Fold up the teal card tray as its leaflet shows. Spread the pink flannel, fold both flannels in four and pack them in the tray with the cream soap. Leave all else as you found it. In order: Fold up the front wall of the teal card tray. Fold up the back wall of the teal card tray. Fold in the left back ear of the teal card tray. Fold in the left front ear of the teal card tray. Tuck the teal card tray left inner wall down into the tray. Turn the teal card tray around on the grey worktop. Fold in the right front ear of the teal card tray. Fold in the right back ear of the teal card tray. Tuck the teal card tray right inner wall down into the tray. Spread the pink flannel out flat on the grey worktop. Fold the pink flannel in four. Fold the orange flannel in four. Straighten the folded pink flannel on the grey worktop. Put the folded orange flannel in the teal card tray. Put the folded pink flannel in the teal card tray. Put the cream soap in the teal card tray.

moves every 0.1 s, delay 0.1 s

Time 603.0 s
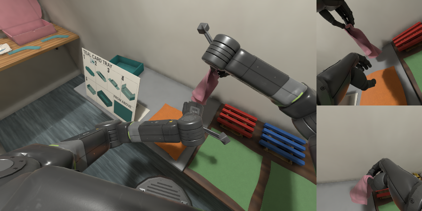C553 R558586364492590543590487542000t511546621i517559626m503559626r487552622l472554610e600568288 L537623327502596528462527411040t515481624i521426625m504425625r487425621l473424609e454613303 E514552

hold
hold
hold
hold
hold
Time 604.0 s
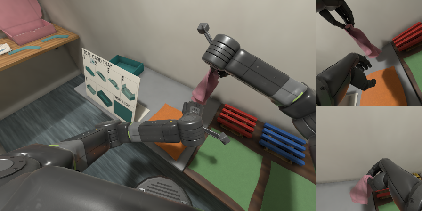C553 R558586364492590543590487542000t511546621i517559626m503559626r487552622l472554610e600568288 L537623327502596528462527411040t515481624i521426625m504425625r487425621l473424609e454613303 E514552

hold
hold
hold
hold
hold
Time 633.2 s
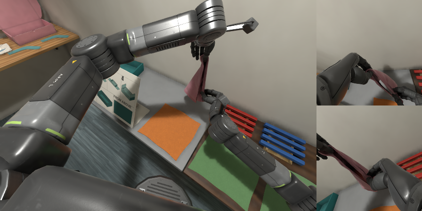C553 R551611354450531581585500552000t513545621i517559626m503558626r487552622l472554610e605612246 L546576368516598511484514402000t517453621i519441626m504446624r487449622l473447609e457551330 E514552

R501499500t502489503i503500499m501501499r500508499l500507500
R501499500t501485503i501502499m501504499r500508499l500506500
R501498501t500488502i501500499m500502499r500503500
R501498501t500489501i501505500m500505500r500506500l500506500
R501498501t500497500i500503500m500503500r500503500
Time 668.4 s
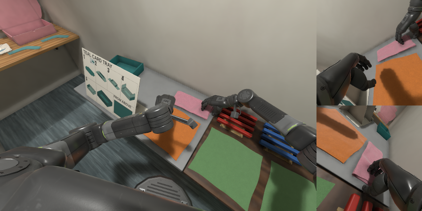C553 R573657359493600507418491556046t515517624i522580626m504577626r487577622l473579609e609587272 L510623336498597525473524407040t515481624i521426625m504426625r487425622l472423609e432615300 E514552

Ri500497500
hold
Ri499498500
hold
R499500499500500501500i499498499
Rt501502500i500497499r500495500l500496500
R499500500501500502500t501509499i500494499m500498500r500494500l500493500
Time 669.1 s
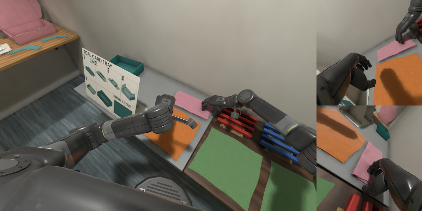C553 R573657359493599507418490556044t515517624i521576626m504576625r487577622l473579609e609587272 L510623336498597525473524407040t515481624i521426625m504426625r487425622l472423609e432615300 E514552

R498500500t502518497i500490499m500495499
R497500500501500501500t503528492i500485497m500492498r500497500
R497499501501500501500t502526492i500485497m500491498r500496500l500496500
R497499501501500501500t502522491i500485496m500491498r500495500l500495500
R497499501502500502500t501514495i500488497m500492499r500494500l500494500
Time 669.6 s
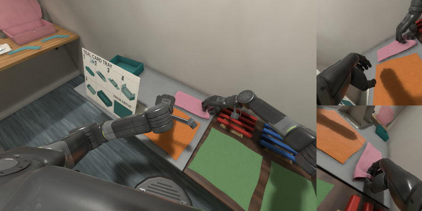C553 R572657359490599509418487556008t517542619i521563623m504568623r487570622l473572609e609588272 L510623336498597525473524407040t515481624i521426625m504426625r487425622l472423609e432615300 E514552

R497499500502500502500t501510496r500494500l500494500
R498499500502500503500t501513495i499487496m500494499r500495500l500495500
R498499500t500511496i499488497r500496500l500496500
R497500501502500502500t501516493i499486495m500493498r500497500l500497500
R497499501502500502500i499485495m501492498r500497500l500497500
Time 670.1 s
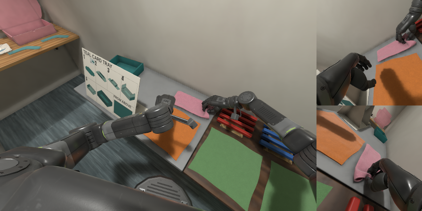C553 R571657360487598511419483556003t517544619i521561624m504563624r487561622l473563610e608590271 L510623336498597525473524407040t515481624i521426625m504426625r487425622l472423609e432615300 E514552

R497500501t501518491i499484494m501492498r500497500
R497499501t502519491i499483494m501492498l500498500
Rm500491497r500498500l500498500
R497499501t502519491i500482494
R496500501t502519490i500481493m500491496r500498500l500498500
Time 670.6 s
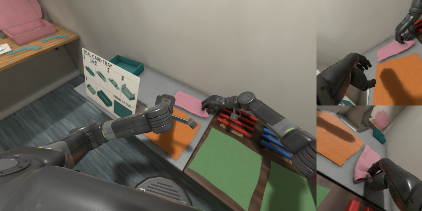C553 R570657361485598513419480555001t517545620i520562625m504561625r487558622l473560610e608591271 L510623336498597525473524407040t515481624i521426625m504426625r487425622l472423609e432615300 E514552

Rt501520490i499480492
R497499500t501520490m501491497r500498500l500498500
hold
Rt502520490i500479493
Ri501479492m501492496r500499500l500499500
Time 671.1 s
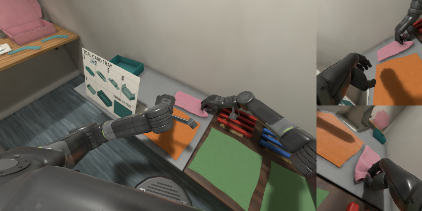C553 R569657361485598513419480555000t517546620i519562625m504559625r487555622l473557610e607591272 L510623336498597525473524407040t515481624i521426625m504426625r487425622l472423609e432615300 E514552

Rt502521489i500478492
Rm500492496r500498500l500498500
hold
hold
Rt502522489m501492497
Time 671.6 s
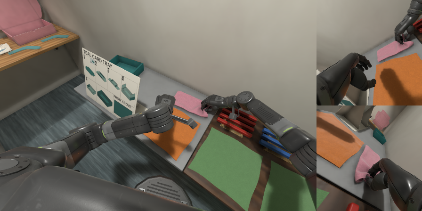C553 R569657361485598513419480555000t517546620i518562626m503557624r487553622l473555610e607591272 L510623336498597525473524407040t515481624i521426625m504426625r487425622l472423609e432615300 E514552

Ri502477492
Ri502477491
Rt502523488i501476491m501491496r500499500l500499500
hold
Ri500476490
R499498500r500499500
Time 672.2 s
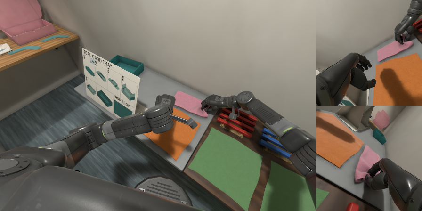C553 R569657361485598513419480555000t517546621i519562626m504556625r487552622l473554610e607591272 L510623336498597525473524407040t515481624i521426625m504426625r487425622l472423609e432615300 E514552

R499496500499500499500l500499500e502494503
R498492500499500498500t500524487i493479491m500491496e503491504
R498489500498500497500i491482493
R497488501498500497500
R497488501498500497500t503524487i494481492r500499500 L499500499
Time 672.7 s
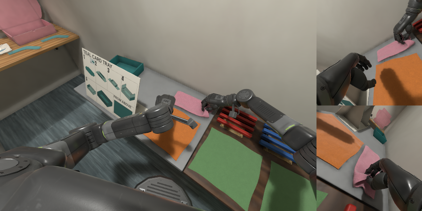C553 R569654361487599511419483556000t516546621i524557626m504556625r487551622l473553610e608588273 L510623336498597525473524407040t515481624i521426625m504426625r487425622l472423609e432615299 E514552

R497488501498500497500i497479491m501491496l500499500
R498488501498500497500
R497490500r500499500
R498492500499500498500t507524487
hold
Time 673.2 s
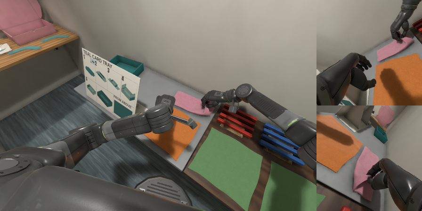C553 R568650362491599508418488556000t511547621i518558626m504556625r487550622l473552610e609584274 L510623336498597525473524407040t515481624i521426625m504426625r487425622l472423609e432615299 E514552

R499497500
Rm501490495
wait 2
R500501499
R500503498500500499500
R500507498499500498500
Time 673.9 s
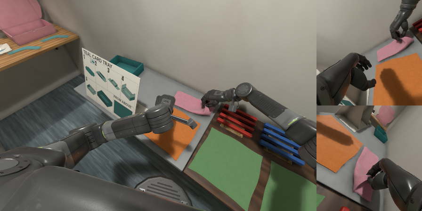C553 R568650362492599507418489556000t511547621i518558626m503556625r487550622l473552610e609583275 L510623336498597525473524407040t515481624i521426625m504426625r487425622l472423609e432615299 E514552

R500509498
R500511498498500498500
R501510498498500498500
R500508498499500498500
R501506498
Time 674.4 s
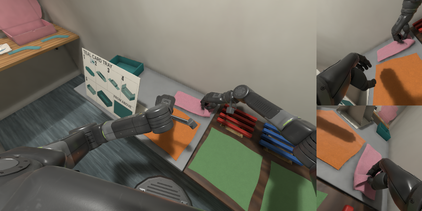C553 R569654361495600505418494556000t511547621i518558626m503556625r487550622l473552610e607585276 L510623336498597525473524407040t515481624i521426625m504426625r487425622l472423609e432615299 E514552

R501502498499500498500t506516493i502483494m501493497r500502500l499502500
R502500497t505501500i502493497m501498499r500506500l499505500
R502499497499500498500t504487503i502502499m501504500r500511500l500507500
R502499497499500498500t502489503i499500499m500500499r500507500l500506500
R502498498t503483503i499505499m500506499r500509500l499509500
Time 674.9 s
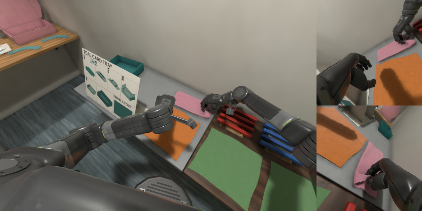C553 R570656360498600503417496556003t514541622i521559626m504559626r487557622l473557609e607585276 L510623336498597525473524407040t515481624i521426625m504426625r487425622l472423609e432615299 E514552

R503498498499500498500t501491502i500503500m500503500r500503500l500505500
R503497497t500492501i500508500m500508500r500507500l500508500
R502496498499500498500t500499500i500503500m500502500r500502500l500503500
R500495498t500495499i500507500m500507500r500507500l500508500
R498495500499500499500t500499499i500501500m500501500r500502500l500502500
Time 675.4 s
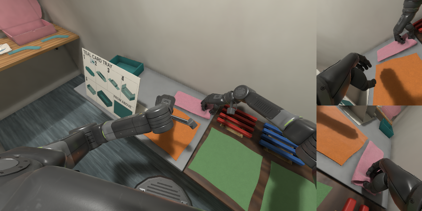C553 R571655360501600502417500556022t515528625i521565625m504565625r487565622l472567610e608584276 L510623336498597525473524407040t515481624i521426625m504426625r487425622l472423609e432615299 E514552

R498494500499500499500t500494500i500506500m500506500r500507500l500507500
R498494501t500498500i500502500m500502500r500502500l500502500
R498494500499500498500t500493500i500508500m500508500r500507500l500507500e500493505
R498495500t500498500i500502500m500502500r500502500l500502500
R498495500499500498500t500493500i500507500m500507500r500507500l500507500
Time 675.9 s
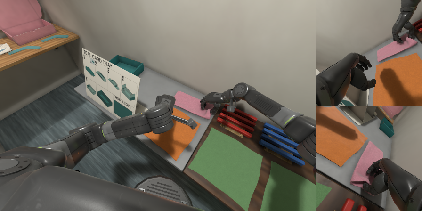C553 R571653360502600500417502556033t515523624i521571625m504571625r487571622l472573610e608582277 L510623336498597525473524407040t515481624i521426625m504426625r487425622l472423609e432615299 E514552

R499495500t500497500i500502500m500502500r500502500l500502500
R498495500499500499500t500492500i500507500m500507500r500507500l500507500
R499496500499500499500t500491500i500508500m500508500r501508500l500508499
hold
Rt500496500r500504500
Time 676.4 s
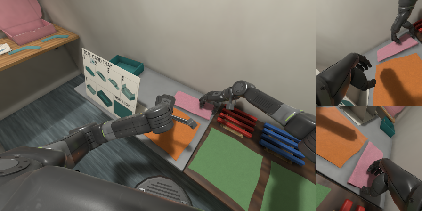C553 R571651360505600499418505556054t515512624i521581625m504581625r487582622l472584609e608580278 L510623336498597525473524407040t515481624i521426625m504426625r487425622l472423609e432615299 E514552

Rl500501500
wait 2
R499500500
R498501501501500500500t500502500i500499500r500499500l500499500
R498504501501499501500t500501500m500499500
R498505502502498502500t500502500i500498500m500498500r500498500l500498500
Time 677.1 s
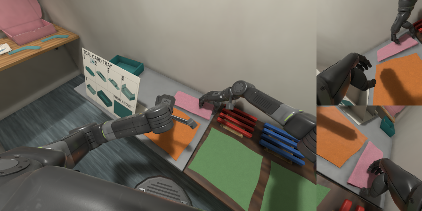C553 R570652361505600499418504556058t515510624i521583625m504584625r487584622l472586609e607580278 L510623336498597525473524407040t515481624i521426625m504426625r487425622l472423609e432615299 E514552

R498506502502498502500t500505500i500498500
R498506502502498502500t500502500i500498500m500498500r500498500l500498500
R498505502501498502500t500504500i500498500l500499500
R498506502501498502500t500499500i500499500l500499500
R497504502501498502500m500499500
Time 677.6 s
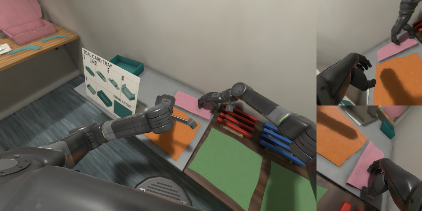C553 R570655362501600501416500554052t515514624i521581625m504581625r487581622l473583609e605583279 L510623336498597525473524407040t515481624i521426625m504426625r487425622l472423609e432615299 E514552

R498503501t500499500
R499501500
Rt500503500i500497500m500497500r500497500l500497500
R499500500t500510499i500495500r500494500l500494500
R498500501t501522497i500489499m500494499r500494500
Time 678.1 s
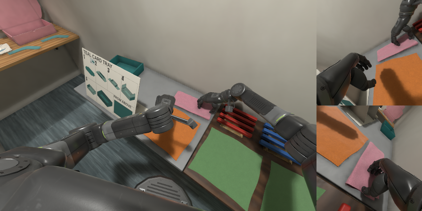C553 R569656363500600502415499552050t515514624i521579625m504579625r487580622l473581609e603585280 L510623336498597525473524407040t515481624i521426625m504426625r487425622l472423609e432615300 E514552

R497500501t502533491i500483497m500491498r500495500l500495500
R496500501t503531490i500481496m500489498r500494500l500495500
R496499501t502519494m500490499r500492500l500493500
R497499501t500504500i500492499r500492500l500492500
R497499501t499499502i500495500r500493500l500493500
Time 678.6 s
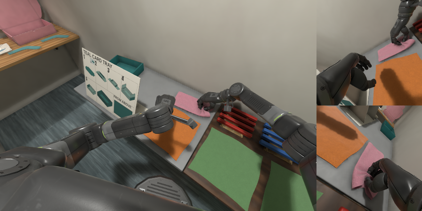C553 R568657364500600502415499552007t517543618i521564624m504567623r487569622l473572609e602585280 L510623336498597525473524407040t515481624i521426625m504426625r487425622l472423609e432615299 E514552

R497499501501500500500t499497502m500498500r500494500l500494500
R497499501501500501500t499495503i500497500m500498501r500495500l500495500
R497499500501500502500t500498502i499497500l500496500
R497499500501500503500t500501500i499496499m500498500r500497500l500497500
R497499500502500503500t500505499i500495499m500497500r500497500l500497500
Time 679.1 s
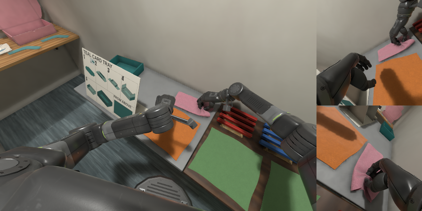C553 R567656365498600503415496552009t516538622i521562625m504564624r487561622l473563609e601585281 L510623336498597525473524407040t515481624i521426625m504426625r487425622l472423609e432615299 E514552

R497500500502500503500t501511496i500492498m500495499
R497499501503500503500t502514494i500490497m500495498
R497499501503500504500t503524489i499485494m500492497r500498500l500498500
R497499501503500504500t503524488i499485494
R497500500502500504500t503524488i499484494
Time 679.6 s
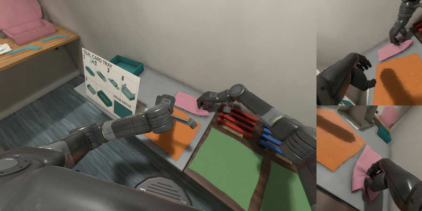C553 R565656365492599507415489552004t516541622i521560624m504560623r487558622l473560609e601587279 L510623336498597525473524407040t515481624i521426625m504426625r487425622l472423609e432615299 E514552

R497499501502500504500t503525488m501493498r500498500l500499500
R497499501503500504500i499483494l500499500
R498499501503500504500m501492497l500498500
R499500499502500503500t503525487i500481493m500491497r500498499
Rt504526487i500481493l500498500
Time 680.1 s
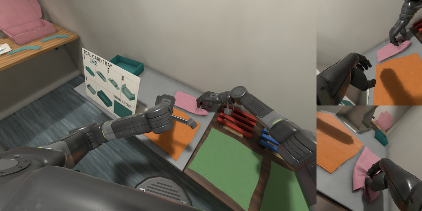C553 R564656366485598511416481551003t515542622i520560625m504559624r487556622l473558609e601590278 L510623336498597525473524407040t515481624i521426625m504426625r487425622l472423609e432615299 E514552

hold
Rm500491497r500499500
Rt504527486i499480492m501490496r500498500l500499500
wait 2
Rl500499500
R499499500
R499497500499500499500
R498494500499500498500
R498490500499500498500
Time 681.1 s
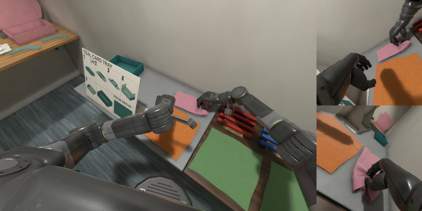C553 R564656366485598511416481551003t516541622i521560625m504559625r487553621l473555609e601590278 L510623336498597525473524407040t515481624i521426625m504426625r487425622l472423609e432615300 E514552

R498488500499500497500t504528486
R498487500498500497500e504488505
R498489500498500497500m500490496
R498491500i499480492r500499500
R498494500499500499500
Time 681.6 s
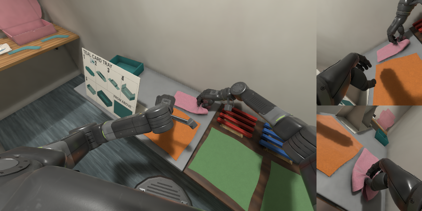C553 R563651366489599509415486552003t516541622i521559625m504559625r487553621l473555609e603585279 L510623336498597525473524407040t515481624i521426625m504426625r487425622l472423609e432615299 E514552

hold
Rt504529485i501479492m501490496l500499500
hold
hold
Rm500490496r500499500l500499500
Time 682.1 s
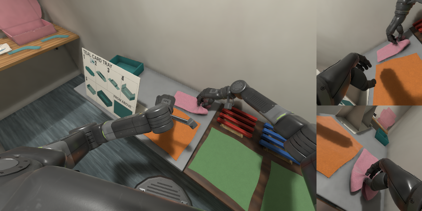C553 R563650366490599508415488552001t517541623i525558626m504557625r487552621l473554609e603584280 L510623336498597525473524407040t515481624i521426625m504426625r487425622l472423609e432615299 E514552

Rt502530485
Rr500499500
R499496499m501490496r500499500
R499494500i493480491m501490495r500498500l500499500
R498491500501500500500t501530484
R497490500501500501500i496479491
